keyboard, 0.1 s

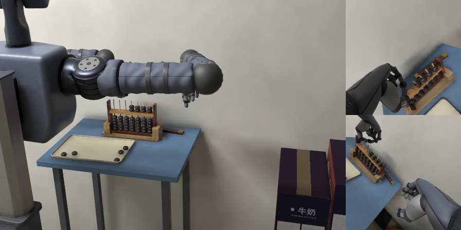R 37 630 1614, 0 100 0, 1 0 100, 33, tips 15 23 125, 21 71 125, 4 71 126, -12 72 122, -28 73 109. L -219 676 1795, 0 100 -1, -41 -1 -91, 9, tips 18 -30 106, 18 -63 107, 7 -45 63, -10 -43 56, -22 -41 51. Camera 1707, -1 39 92, 100 2 0

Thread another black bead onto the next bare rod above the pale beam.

R> x1 L> a2 f7 w2 x9
